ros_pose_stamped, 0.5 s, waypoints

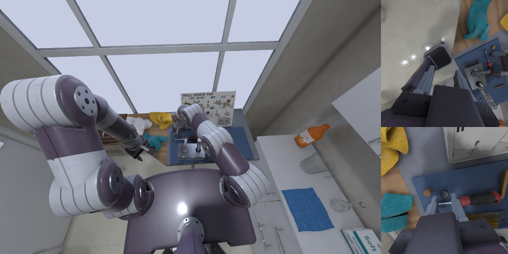R 507 36 57, 1 0 -100, -1 -100 0, 32. L 270 217 286, 0 -1 -100, 75 -66 0, 50. Base. Camera 12 -4 928, 54 -5 -84, -9 -100 0
right_pose: {position: {x: 0.5068, y: 0.0361, z: 0.0573}, orientation: {x: -1.000, y: 0.007, z: -0.004, w: 0.002}}
right_gripper: {position: 0.0322}
left_pose: {position: {x: 0.2697, y: 0.2173, z: 0.2861}, orientation: {x: 0.910, y: 0.414, z: -0.003, w: 0.002}}
left_gripper: {position: 0.0504}
base: {forward: 0.0000, left: 0.0000, turn_left: 0.000}

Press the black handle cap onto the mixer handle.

right_pose: {position: {x: 0.5081, y: 0.0368, z: 0.0297}, orientation: {x: -1.000, y: 0.008, z: -0.005, w: 0.003}}
left_pose: {position: {x: 0.2701, y: 0.2171, z: 0.2861}, orientation: {x: 0.910, y: 0.414, z: -0.003, w: 0.002}}
